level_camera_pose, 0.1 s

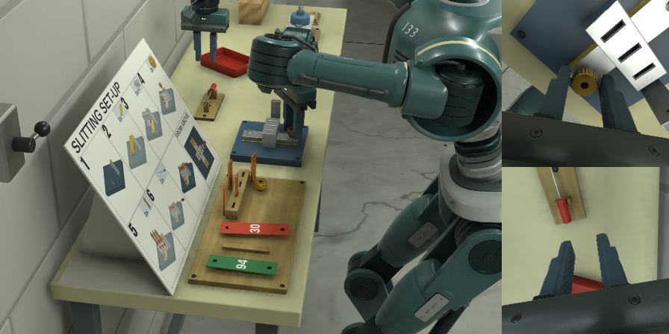R -103 784 1829, -1 100 0, -99 -1 16, 25. L 105 843 1559, 0 100 0, -44 0 90, 32. Base. Camera 891, 1 52 86, 100 -1 0
R474696707499600500401499516025 L526711640500600500456500590032 B500500500

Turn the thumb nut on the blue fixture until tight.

L526711640500600500421500561032
